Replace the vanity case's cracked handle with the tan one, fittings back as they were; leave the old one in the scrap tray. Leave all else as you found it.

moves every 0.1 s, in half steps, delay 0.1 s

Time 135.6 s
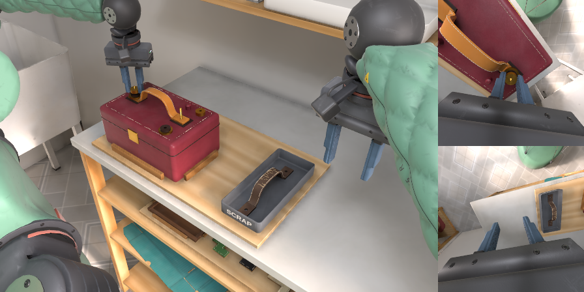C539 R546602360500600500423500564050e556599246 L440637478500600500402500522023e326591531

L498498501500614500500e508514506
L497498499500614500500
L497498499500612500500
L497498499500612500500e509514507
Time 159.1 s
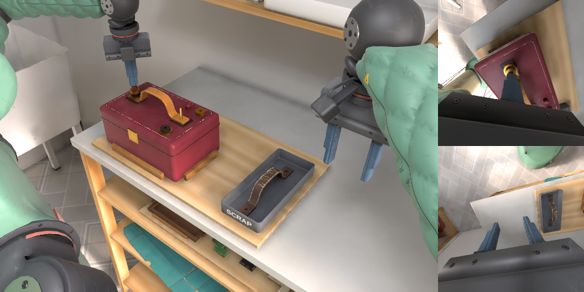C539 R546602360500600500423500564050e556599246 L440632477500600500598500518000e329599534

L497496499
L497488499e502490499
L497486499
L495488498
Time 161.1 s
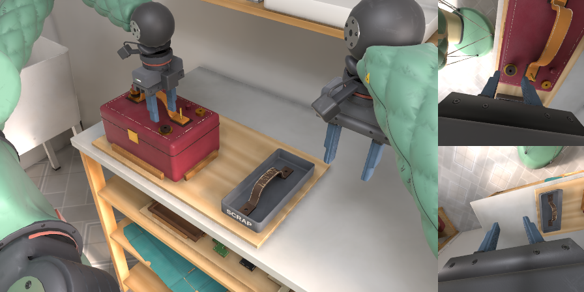C539 R546602360500600500423500564050e556599247 L464633440500600500563500577045e375574530

L497522499
hold
hold
hold
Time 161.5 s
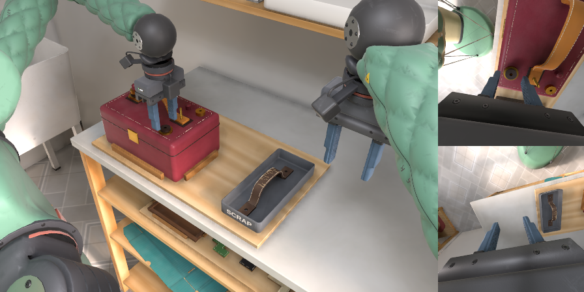C539 R546602360500600500423500564050e556599246 L464637440500600500563500578045e377577531

L496510501e504502501
L496522501e506510504
L498524501
L498520501
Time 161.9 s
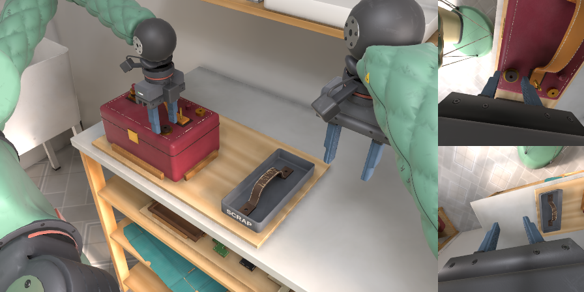C539 R546602360500600500423500564050e556599246 L464640440500600500563501578045e377577531

L497510499
hold
hold
L496498499502500499460
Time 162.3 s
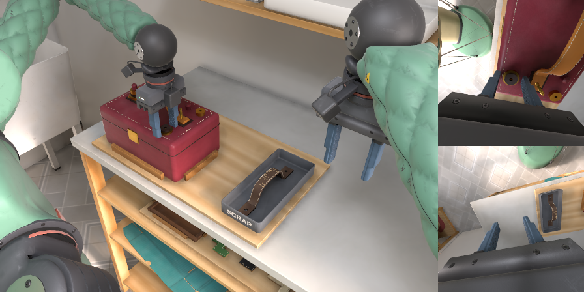C539 R546602360500600500423500564050e556599246 L464643440500600500563501578045e378579532

L496498501502500499460
L498498501500500500460
L498498501500500500490
L497496499499500498490
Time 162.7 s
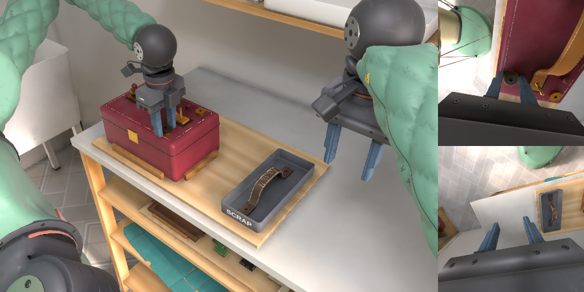C539 R546602360500600500423500564050e556599246 L464643440499600500563500578034e378579531

L497498499499500498490
hold
hold
hold
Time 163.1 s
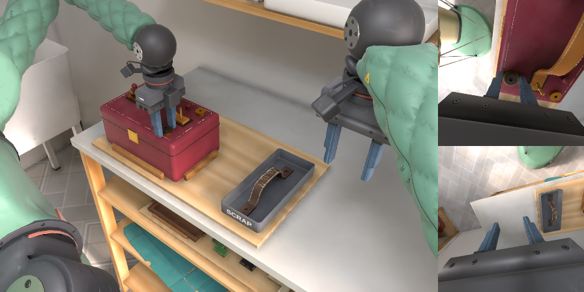C539 R546602360500600500423500564050e556599246 L464643440500600500563500578034e378579532

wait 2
L498476501
L498454501
L503444508
L510450516e494484494
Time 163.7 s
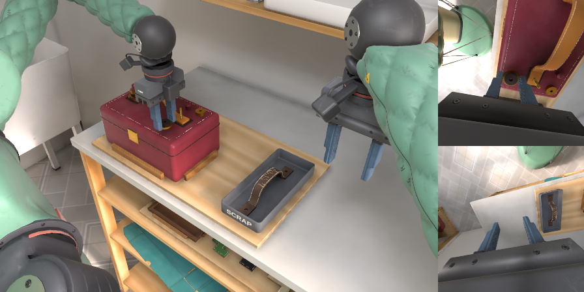C539 R546602360500600500423500564050e556599246 L464637440500600500563500578034e377577531

L522466533
L533484546
L533496548
L525498536
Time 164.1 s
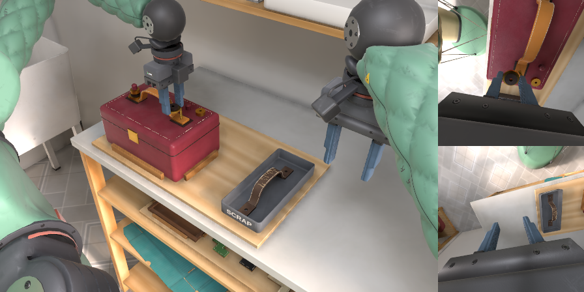C539 R546602360500600500423500564050e556599246 L470631447500600500563500578034e375576531

L511498519
hold
hold
hold
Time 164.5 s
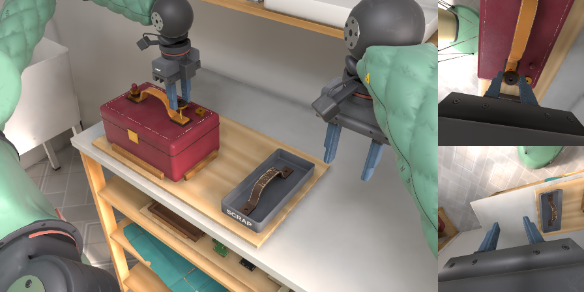C539 R546602360500600500423500564050e556599246 L473631451500600500563500578034e375578531

hold
hold
L497502499
L497504499
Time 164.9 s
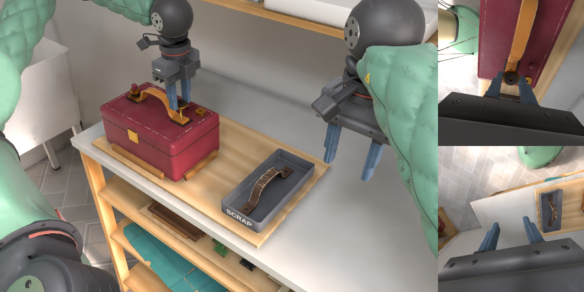C539 R546602360500600500423500564050e556599246 L473631451500600500563500578034e375578531

L497506499
L496508501e506502500
L496508501
L496508499500500500500
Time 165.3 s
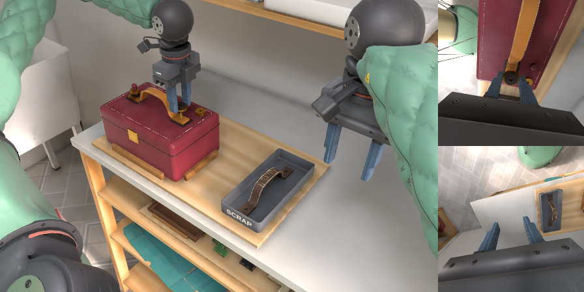C539 R546602360500600500423500564050e556599246 L473633451500600500563500578034e376578532

L497508499
L497508499
L498508501
L498508501
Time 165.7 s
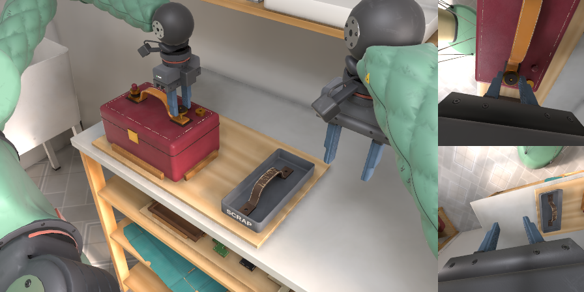C539 R546602360500600500423500564050e556599246 L472636451500600500563500578034e376579532

L496506501
L496508499
L497508499
L498508501
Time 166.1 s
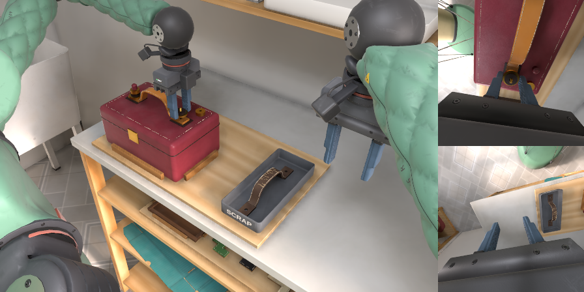C539 R546602360500600500423500564050e556599246 L472638451500600500563500578034e376580532

L498508501
L496508499
L496508499
L498506501
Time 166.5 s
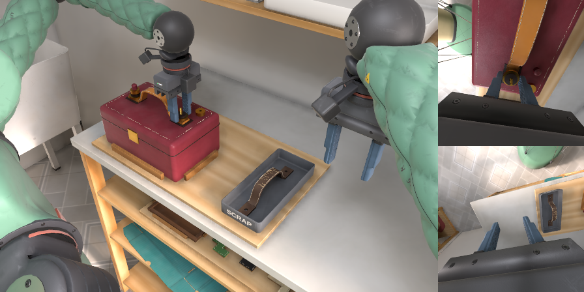C539 R546602360500600500423500564050e556599246 L472640451500600500563500578034e377581533

L498504501
L498498501
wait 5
L497498499500500500510
L497498499500500500509
hold
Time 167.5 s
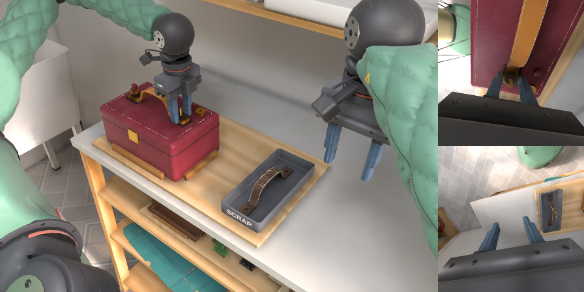C539 R546602360500600500423500564050e556599246 L473641451500600500563500578034e377582533

hold
hold
L496484501
L496462501500500500493
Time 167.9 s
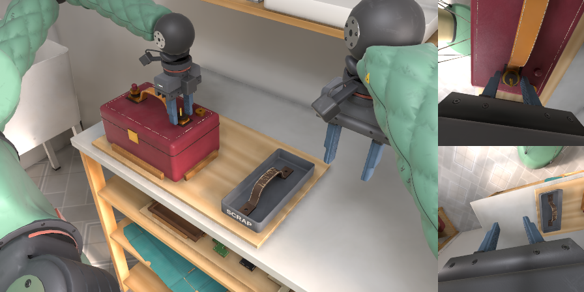C539 R546602360500600500423500564050e556599246 L473641451500600500563500578043e377582533

L498448501500496500500
L500446500500488500500
L505462502500470500500e501476491
L511482509500448500500e503476490
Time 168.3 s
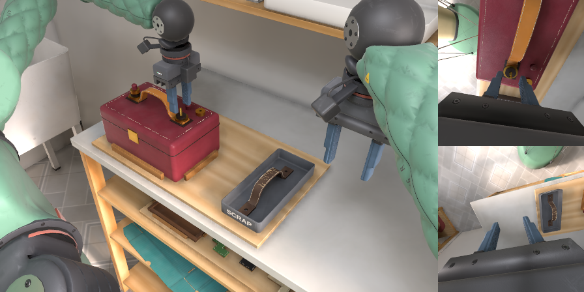C539 R546602360500600500423500564050e556599246 L473632451500600500560500580036e376578531

L517494511500424500500e507478491
L520498514500408500500e511474488
L522498516500400500500e510470486
L522498516501396497500e510470486
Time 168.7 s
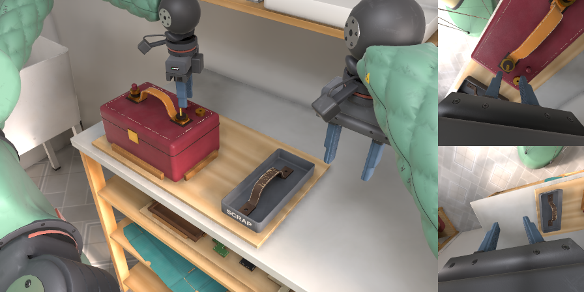C539 R546602360500600500423500564050e556599246 L477630453499600500512500599036e376572529

L522498514501398497500e512472485
L522496514500404500500e514472485
L517504511500418500500e514478487
L511516509500438500500e514488493
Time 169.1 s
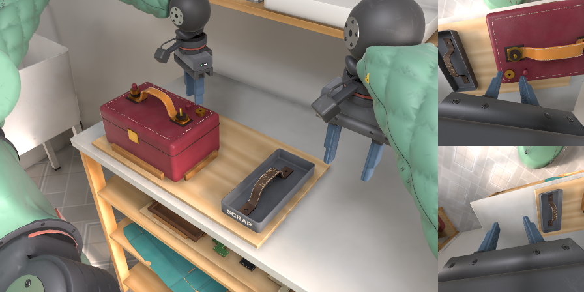C539 R546602360500600500423500564050e556599246 L482630456500600500442500582036e377565525

L506526506499462498500
L501532502
L498526501
hold
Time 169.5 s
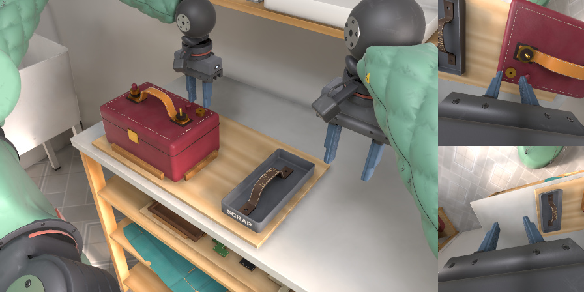C539 R546602360500600500423500564050e556598246 L484636457500600500420500560036e378564525

hold
hold
L496498499
L496500499
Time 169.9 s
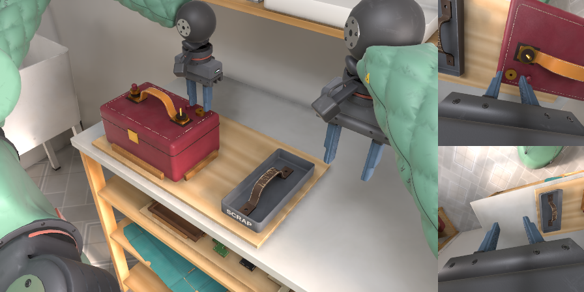C539 R546602360500600500423500564050e556598246 L484637457500600500420500560036e379564525

L496510499
L497518499
L497522499
L497518499
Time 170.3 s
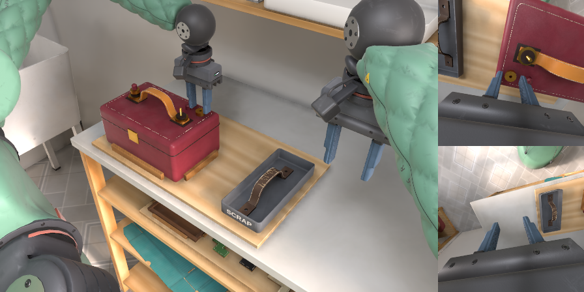C539 R546602360500600500423500564050e556598246 L484639457500600500420500560036e379565526

hold
hold
L496498501500500500464
hold
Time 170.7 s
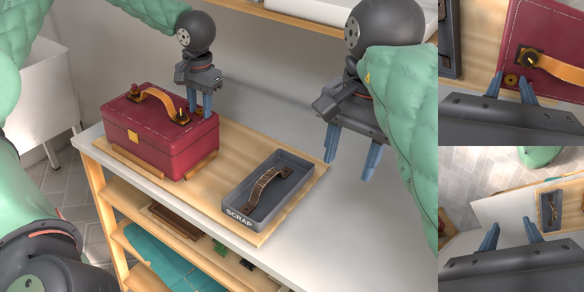C539 R546602360500600500423500564050e556598246 L484642457500600500420500560036e380567526

L498498501
hold
hold
hold
L497476499e502490495
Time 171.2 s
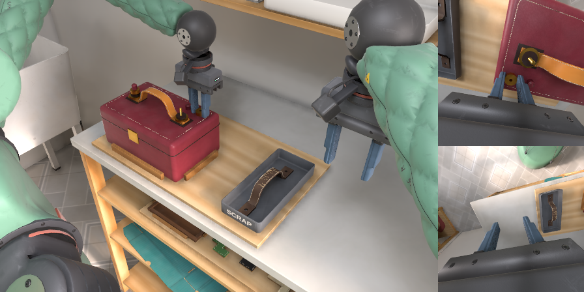C539 R546602360500600500423500564050e556598246 L484642457500600500420500560025e380567526

L496456499500498500500e499482490
L492444496500488500500e494476489
L487448494500474500500
L480464492502454499500
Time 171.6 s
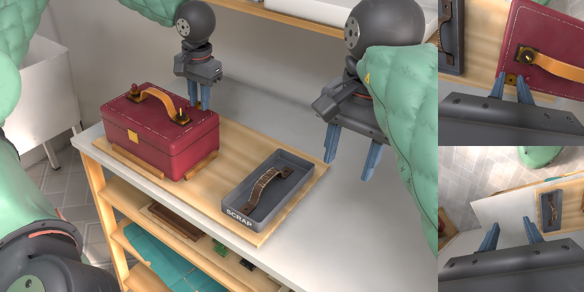C539 R546602360500600500423500564050e556599246 L484635457500600500418500557025e378563524

L473486488500438500500
L469496485500428500500e485470482
L469498483500424500500e485464480
L469496483500422500500e485464480
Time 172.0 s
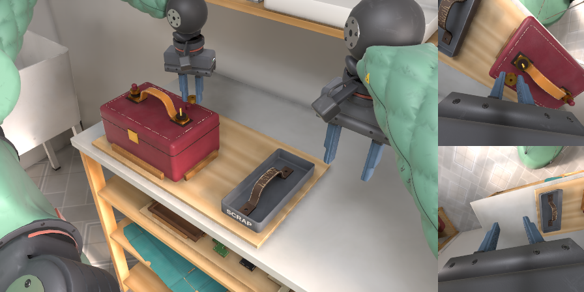C539 R546602360500600500423500564050e556599246 L479631455500600500402500519025e374556521

L469496485500428500500e485470482
L476498487500442500500e491478486
L482498491500458500500e496484489
L490498497500478500500
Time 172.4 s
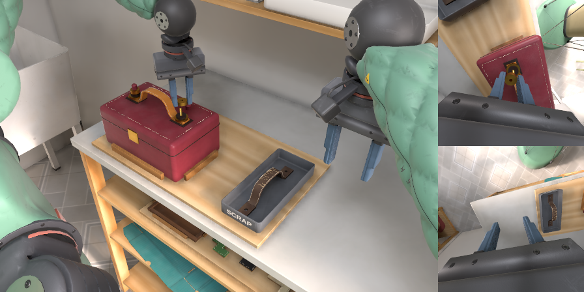C539 R546602360500600500423500564050e556599246 L473631451500600500405500468025e369549517

hold
hold
hold
L497500499
L497504499
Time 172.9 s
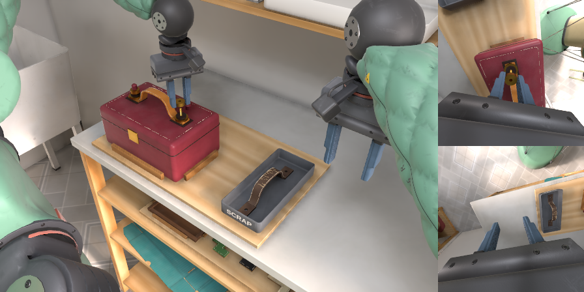C539 R546602360500600500423500564050e556599246 L473631451500600500409500459025e368547516

L497508499
L497508499
L498508501
L496508501
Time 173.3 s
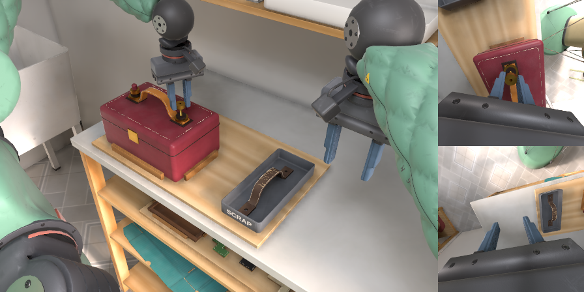C539 R546602360500600500423500564050e556599246 L473633451500600500409500459025e369548516

L496508499
L496508499
L498508501
L498508501
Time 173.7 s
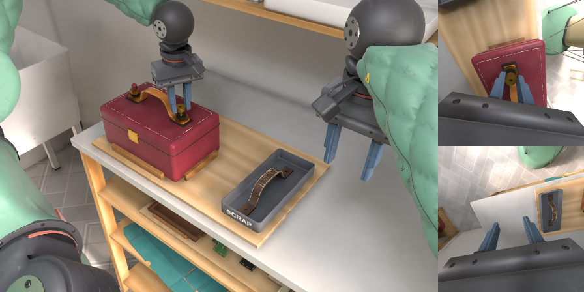C539 R546602360500600500423500564050e556599246 L473635451500600500409500459025e370549517

L497508499
L496506499
L496502501
L496498499
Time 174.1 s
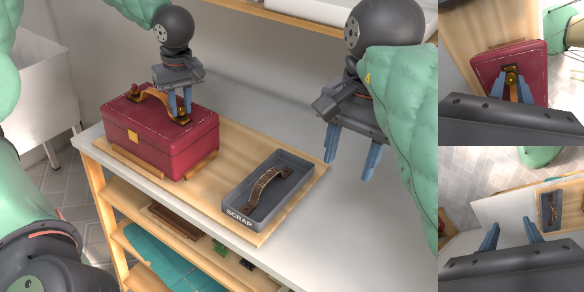C539 R546602360500600500423500564050e556599246 L473637451500600500409500459025e370550517

hold
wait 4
L496498501500548500500
L496500501500596500500e515548531
L496500501500616500500
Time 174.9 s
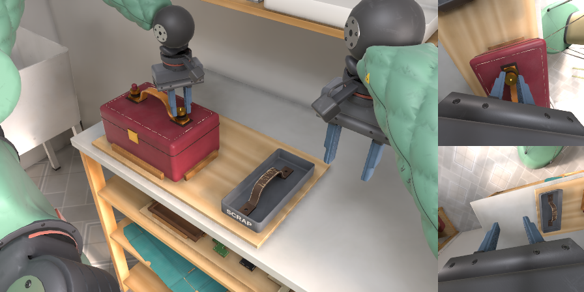C539 R546602360500600500423500564050e556599246 L473637451500600500404500471025e371551518

L498500501500616500500e517552530
L498500501498620501500
L498500501500618500500e517550524
L498500501500618500500
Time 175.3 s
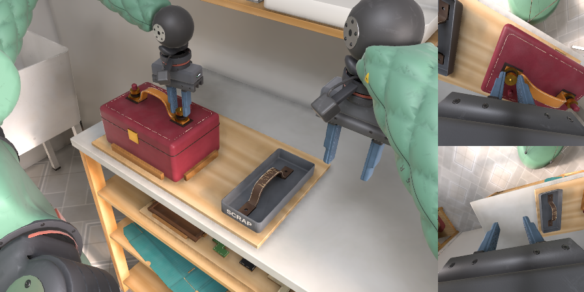C539 R546602360500600500423500564050e556599247 L472637451500600500416500554025e372562525

L498500501500618500500e517546519
L500500500500618500500
L500500500500616500500e519542517
L499500498500614500500
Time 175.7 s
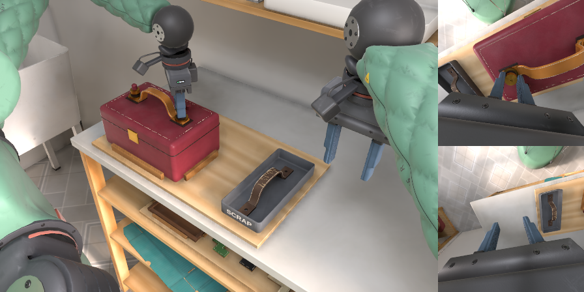C539 R546602360500600500423500564050e556599246 L472637451500600500486500599025e374571529

L499500498500614500500e516540516
L499500498500614500500
L499500498500614500500e515540514
L499500498498614501500
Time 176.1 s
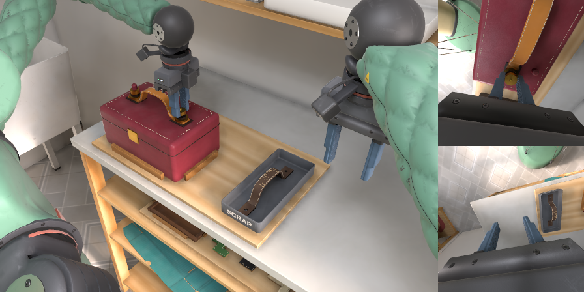C539 R546602360500600500423500564050e556599246 L472637451500600501563500577025e376579532

L499500496497614499500e515542512
L499500496497614499500
L499500496498612501500e518538509
L497500497498614501500
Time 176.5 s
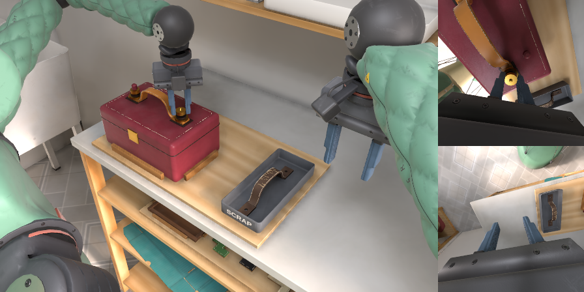C539 R546602360500600500423500564050e556599246 L473637451500600501600500505025e378586534

L497500497498614501500e516542509
L497500497500612500500
L497500497498614501500e515538507
L497500497498612501500
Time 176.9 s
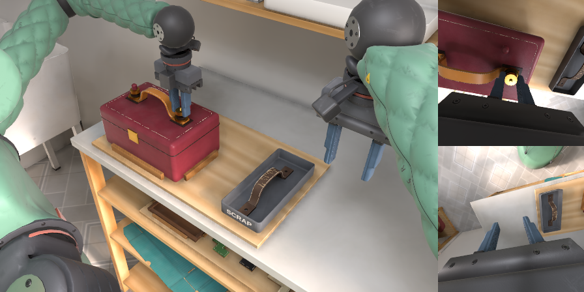C539 R546602360500600500423500564050e556599246 L473637451500600501571500429025e381594536

L495500498500612500500e515538506
L495500498500598500510
L495500498498558501507
L496500499498520501500
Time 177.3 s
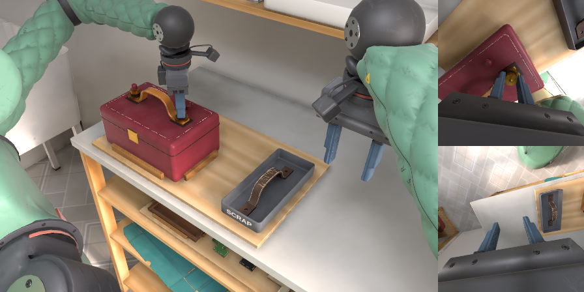C539 R546602360500600500423500564050e556599246 L473637451500600500499500400030e383600537

hold
L498498501500486500500
L498498501500444500500e499484496
L498496501502406499500
